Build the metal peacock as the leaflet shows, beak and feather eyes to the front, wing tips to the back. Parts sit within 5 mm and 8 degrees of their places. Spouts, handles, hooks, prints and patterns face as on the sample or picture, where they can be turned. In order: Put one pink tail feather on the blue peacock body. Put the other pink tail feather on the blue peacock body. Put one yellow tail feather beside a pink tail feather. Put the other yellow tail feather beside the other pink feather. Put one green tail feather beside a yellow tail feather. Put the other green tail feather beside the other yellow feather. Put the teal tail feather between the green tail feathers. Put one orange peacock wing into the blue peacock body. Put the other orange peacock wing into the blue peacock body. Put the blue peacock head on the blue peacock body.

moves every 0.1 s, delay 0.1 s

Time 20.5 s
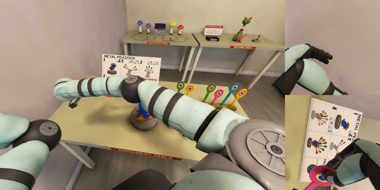C543 R444598367572566522471501596002t512530605i517543606m503545605e491554320 L349518270431520569567483572081t513510603i518411604m503411605e431564284 E472543

R503499500
R504499500
hold
hold
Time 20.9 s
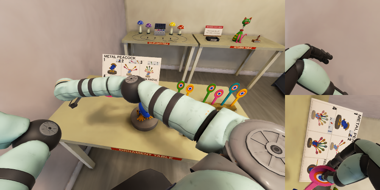C543 R444598368572566522471501596002t512530605i517543606m503545605e491554320 L349518270431520569567483572081t513510603i518411604m503411605e431564284 E472543

hold
R501498499503502500500
R502498500505505501500
R503498501505505501500t504516494m500497498
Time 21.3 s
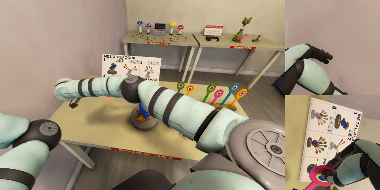C543 R444598368572565522472499596002t512530605i517543606m503545605e490554320 L349518270431520569567483572081t513510603i518411604m503411605e431564284 E472543

R503499501504503501500
R503499500502502500500
R503499499501501500500
R502499499
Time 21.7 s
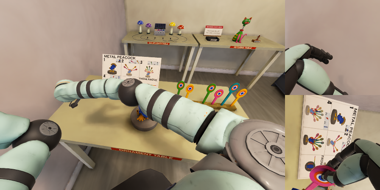C543 R444598369573565521478493597002t513530605i517543606m503545605e489555318 L349518270431520569567483572081t513510603i518411604m503411605e431564284 E472543

hold
hold
hold
hold
R503498499
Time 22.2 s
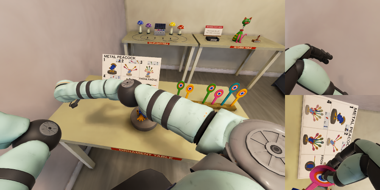C543 R444598369573565521478493597002t513530605i517543606m503545605e489555317 L349518270431520569567483572081t513510603i518411604m503411605e431564285 E472543

hold
hold
hold
R503498499499500501500
R503498499498499502500
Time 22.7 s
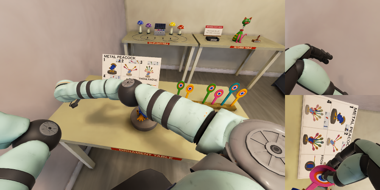C543 R445598369573565521478493597002t513530605i517543606m503545605e489555318 L349518270431520569567483572081t513510603i518411604m503411605e431564284 E472543

hold
hold
hold
hold
